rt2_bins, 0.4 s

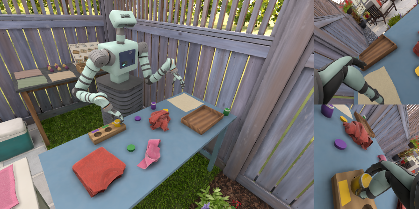R 293 -353 69, 0 0 -100, 94 34 0, 41, tips 13 12 104, 18 66 105, 3 66 105. L 476 187 207, 0 0 -100, -100 0 0, 81, tips 13 10 103, 18 -89 104, 3 -90 105. Base. Camera 986 -942 775, -45 72 -53, 83 55 4

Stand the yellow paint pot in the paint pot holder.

0 128 128 127 128 128 128 103 127 112 130 129 139 129 127 137 129 128 128 128 128 128 128 0 128 128 128 128 128 128 128 128 128 128 128 128
